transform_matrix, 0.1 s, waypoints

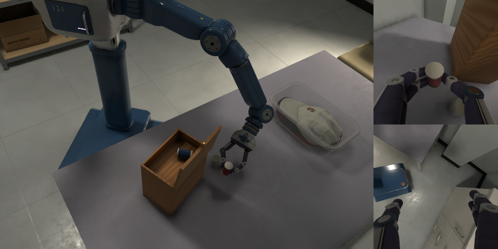R 539 -230 483, 25 18 -95, 95 -21 21, 126, tips 0 -75 146, 12 74 147, -12 74 147. L 441 653 92, 74 -36 -57, -39 -92 7, 20, tips 0 17 146, 12 -21 147, -12 -19 147. Camera 1106 563 1060, -65 -7 -76, -19 98 7
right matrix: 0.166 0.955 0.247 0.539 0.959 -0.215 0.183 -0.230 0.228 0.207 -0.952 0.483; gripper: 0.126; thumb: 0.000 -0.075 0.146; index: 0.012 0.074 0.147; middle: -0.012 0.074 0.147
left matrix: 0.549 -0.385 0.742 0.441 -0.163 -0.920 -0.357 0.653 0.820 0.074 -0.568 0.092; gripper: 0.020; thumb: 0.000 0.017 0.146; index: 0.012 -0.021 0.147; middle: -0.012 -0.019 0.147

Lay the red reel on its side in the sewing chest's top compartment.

right matrix: 0.167 0.954 0.249 0.539 0.959 -0.216 0.183 -0.231 0.228 0.208 -0.951 0.483
left matrix: 0.561 -0.520 0.644 0.426 -0.224 -0.845 -0.486 0.630 0.797 0.128 -0.590 0.107; gripper: 0.005; thumb: 0.000 0.006 0.142; index: 0.012 -0.013 0.145; middle: -0.012 -0.011 0.144
